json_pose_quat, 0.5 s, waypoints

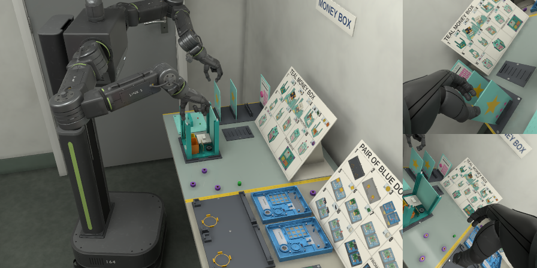R 434 -328 313, 0 0 -100, 88 48 0, 61, tips 13 2 104, 20 77 105, 5 76 105, -9 34 55, -18 33 50. L 482 150 193, 3 3 -100, -100 3 -3, 19, tips 12 -24 105, 20 -55 105, 6 -55 105, -8 -34 55, -18 -33 50. Base. Camera 538 -1541 1092, -5 82 -58, 100 5 -2
{"right": {"position": [0.434, -0.328, 0.313], "rotation": [0.001, -0.508, -0.861, -0.001], "gripper": 0.061, "thumb": [0.013, 0.002, 0.104], "index": [0.020, 0.077, 0.105], "middle": [0.005, 0.076, 0.105], "ring": [-0.009, 0.034, 0.055], "little": [-0.018, 0.033, 0.050]}, "left": {"position": [0.482, 0.150, 0.193], "rotation": [0.023, -0.696, 0.718, 0.000], "gripper": 0.019, "thumb": [0.012, -0.024, 0.105], "index": [0.020, -0.055, 0.105], "middle": [0.006, -0.055, 0.105], "ring": [-0.008, -0.034, 0.055], "little": [-0.018, -0.033, 0.050]}, "base": [0.000, 0.000, 0.000]}

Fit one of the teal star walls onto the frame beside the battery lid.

{"right": {"position": [0.434, -0.329, 0.312], "thumb": [0.013, 0.002, 0.105], "index": [0.020, 0.076, 0.105], "little": [-0.018, 0.033, 0.051]}, "left": {"position": [0.496, 0.149, 0.189], "rotation": [0.039, -0.795, 0.605, -0.031], "middle": [0.005, -0.055, 0.105]}}
